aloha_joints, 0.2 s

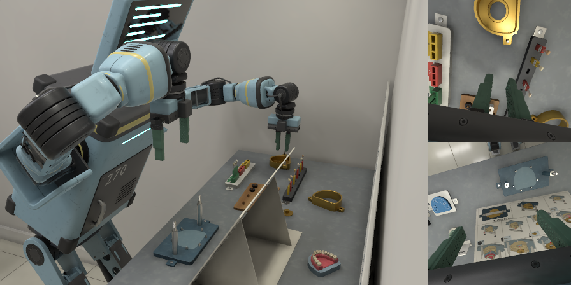R joints 152 37 -85 116 -51 100 -96, 339 -135 334, 0 0 -100, 0 100 0, 110. L joints 99 80 -67 96 -92 98 107, 445 520 117, 0 0 -100, 100 2 0, 22. Torso joints 423. Base. Camera 795 -964 693, -36 86 -35, 92 39 0
[1.728, 1.394, -1.167, 1.682, -1.603, 1.710, 1.864, 0.20, 2.655, 0.652, -1.489, 2.024, -0.888, 1.746, -1.683, 1.00, 0.423, 0.000, 0.000, 0.000]

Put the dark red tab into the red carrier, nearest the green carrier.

[1.748, 1.281, -1.156, 1.444, -1.672, 1.729, 1.727, 0.20, 2.655, 0.652, -1.489, 2.024, -0.888, 1.746, -1.683, 1.00, 0.423, 0.000, 0.000, 0.000]
